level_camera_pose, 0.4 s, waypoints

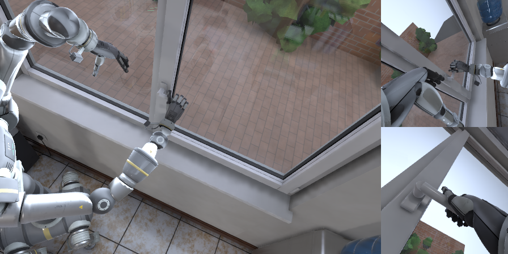R 96 815 673, 30 26 92, 23 -95 20, 0, tips 54 82 65, 19 46 74, 4 47 74, -10 47 74, -26 56 73. L -151 599 578, 0 100 0, -92 0 -39, 81, tips 13 10 103, 18 -89 104, 3 -89 105, -11 -90 102, -24 -88 86. Camera 2208, 16 83 54, 98 -18 0
R524704418530526592523405520000t500500500i500500500m500500500r500500500l500500500 L462650395500600500408500461081t500500500i500500500m500500500r500500500l500500500

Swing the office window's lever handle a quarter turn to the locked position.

R523709420527524593539409513000t499499502i500499499m500499498r500499499l499499500 L463650395500600500408500461081
